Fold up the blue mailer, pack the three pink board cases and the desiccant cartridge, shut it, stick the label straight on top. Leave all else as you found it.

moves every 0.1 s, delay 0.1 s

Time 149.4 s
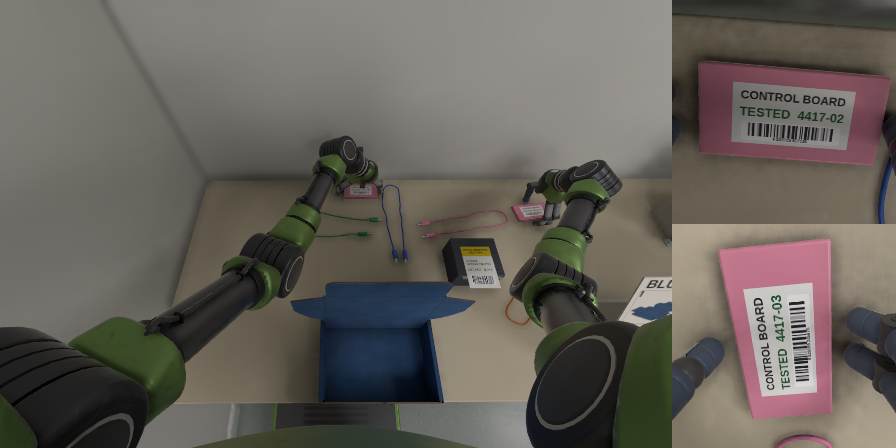C558 R653690381507600500513500401070t500456645i512543647m488543646e596630296 L518690400500597524600500499121t500569647i512431648m488431648e469629306 E500558

Rt500503500i500498500m500497500 Lt500493501i500505501m500506501
Rt500506500i500495500m500492500 Lt500490502i500507502m500508502
Rt500510498i500492499m500488499 Lt500491502i500507502m500508502
Rt500512498i500490499 Lt500494501i500505501m500508502
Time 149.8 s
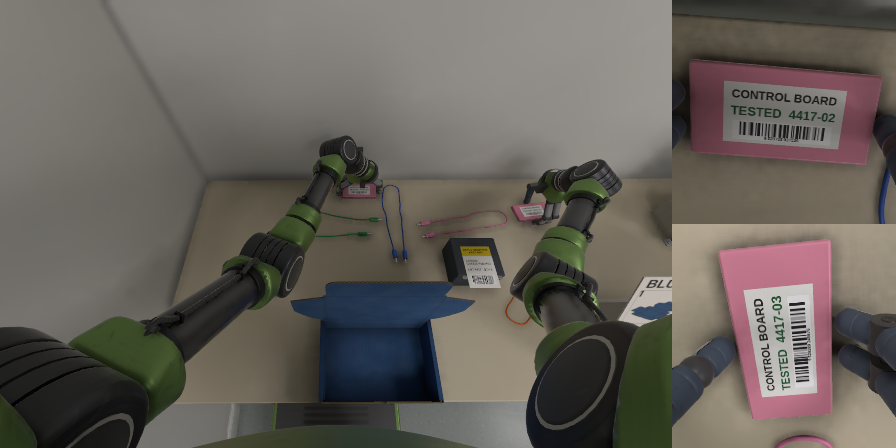C558 R653690381507600500513499401055t500465645i512536647m488538646e596629296 L518690400500597524600500499109t500561648i512436649m488434648e469629306 E500558

Rt500511498i500491499m500489499 Li500505500m500507501
Ri500490498m500490499 Lt500496500
hold
Ri500489498 Lt500495500i500506501m500506501
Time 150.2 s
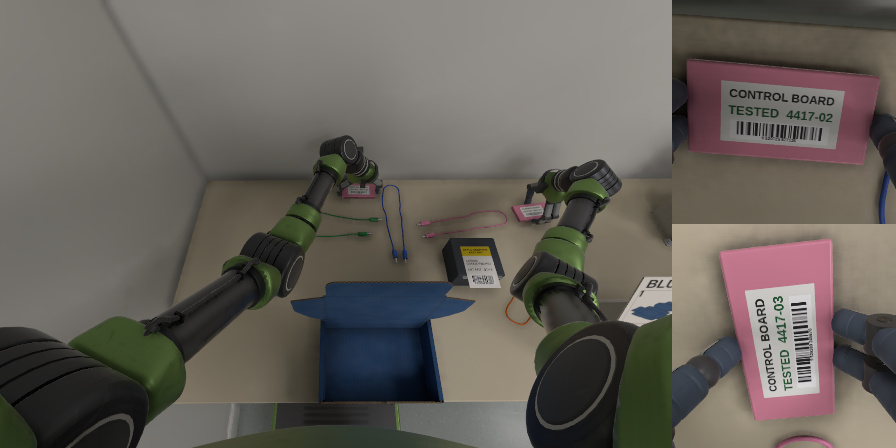C558 R653691381507600500513499401051t500467645i512535646m488535646e596629296 L518690400500597524600501499107t500560648i512437648m488436648e469629306 E500558

Li500507501
Lm500507501
Lt500494501
Li500507501
hold
R498498499 L499497499
R498484499 L499483499t500493501i500508501
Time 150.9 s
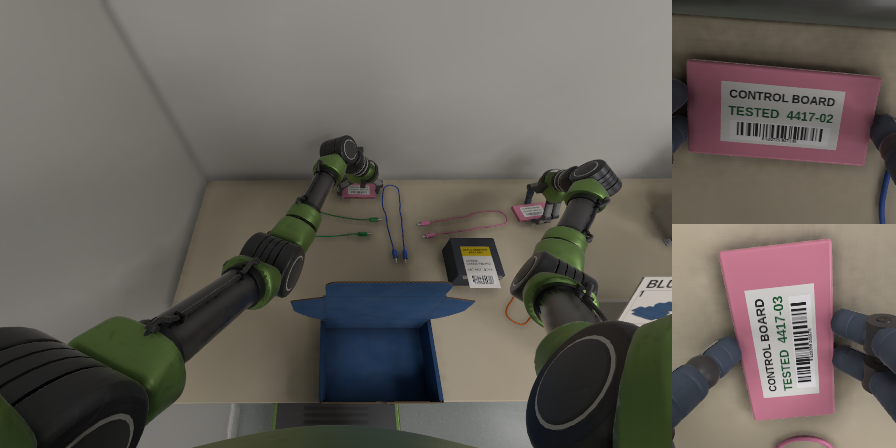C558 R653691381507600500513499401051t500467645i512535646m488535646e596629296 L518690400500597524600501499106t500560648i512437648m488437648e469629306 E500558

R499466499 L496466498
R499444499501500500500 L481450492503501498500
R499430498501499501500 L462441483506502498500
R499424498 L447439476508504498500
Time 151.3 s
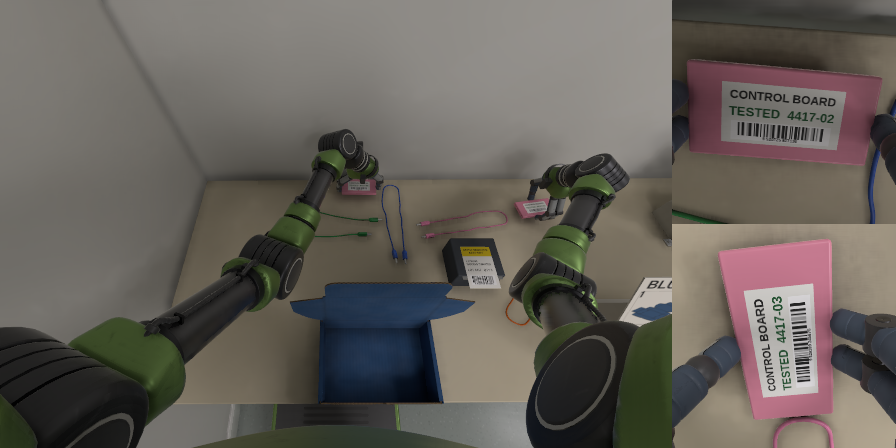C558 R652681380507600501513500401051t500466645i512534646m488535646e596630295 L515680399501597525600500498106t500560647i512438648m488437648e465633302 E500558

R499421498501499501500 L440438472509505499500
R499422499 L438439472509505500500
R499422499 L437439472510505502500
R499422499 L437439472510505503500
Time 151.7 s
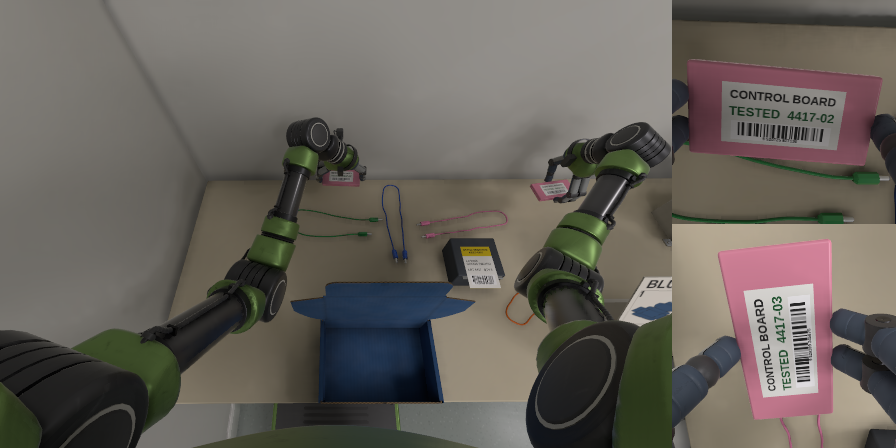C558 R653657381506600502514501401051t500466645i512534646m488535646e599625298 L498661391504594535600498493106t500560647i512438648m488437648e457641294 E500558

R499422499 L437439472511505504500
R498422499 L437439472511505506500
R498422499499500500500 L440442473511505507500
R498421499499501499500 L456457480
